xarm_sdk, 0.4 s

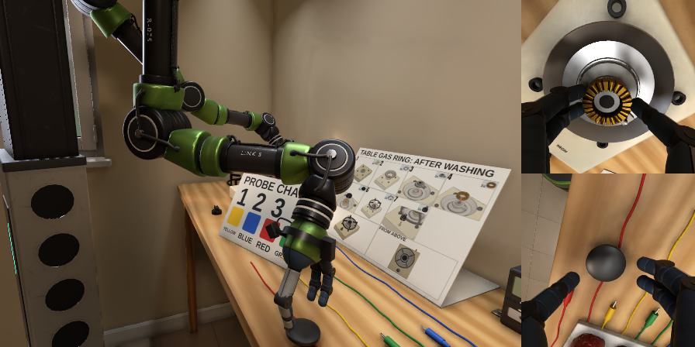R 147 -488 53, 2 0 -100, 100 7 2, 65, tips 0 -41 145, 12 40 146, -12 40 146. L 685 56 104, -1 2 -100, 38 -92 -2, 48, tips 0 33 145, 12 -32 146, -12 -33 146. Base. Camera -200 -732 359, 69 70 -19, 71 -70 1
right.set_servo_cartesian([146.9, -488.3, 52.8, 178.6, -0.1, 93.8])
right.set_gripper_position(436)
right.move_thumb(0.0, -41.5, 145.3)
right.move_index(11.5, 40.4, 146.4)
right.move_middle(-11.5, 40.2, 146.3)
left.set_servo_cartesian([684.8, 55.7, 104.3, -178.6, 0.1, 22.6])
left.set_gripper_position(325)
left.move_thumb(0.0, 33.1, 145.0)
left.move_index(11.5, -31.8, 146.4)
left.move_middle(-11.5, -32.6, 146.5)
base.move(0.0, 0.0, 0.0)

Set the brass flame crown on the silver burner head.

right.set_servo_cartesian([145.5, -489.1, 17.5, 178.6, -0.1, 93.8])
right.set_gripper_position(369)
right.move_thumb(0.0, -37.0, 145.3)
right.move_index(11.5, 35.9, 146.4)
right.move_middle(-11.5, 35.7, 146.3)
left.set_servo_cartesian([685.7, 55.8, 105.5, -178.7, 0.1, 22.6])
left.set_gripper_position(379)
left.move_thumb(0.0, 38.2, 145.3)
left.move_index(11.5, -36.2, 146.5)
left.move_middle(-11.5, -37.0, 146.7)
